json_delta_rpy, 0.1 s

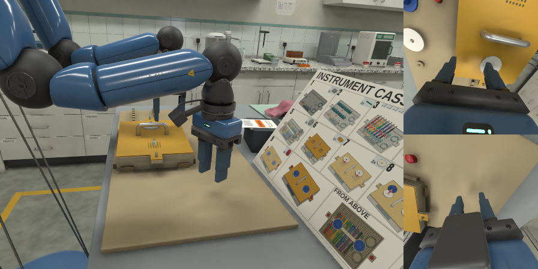R 548 -250 69, 0 0 -100, 50 -87 0, 38. L 493 64 85, 0 -1 -100, -100 0 0, 65. Base. Camera 395 -731 355, 23 90 -38, 97 -23 6

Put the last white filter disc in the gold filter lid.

{"left": {"position": {"x": 21.0, "y": -1.6, "z": -2.9}}}
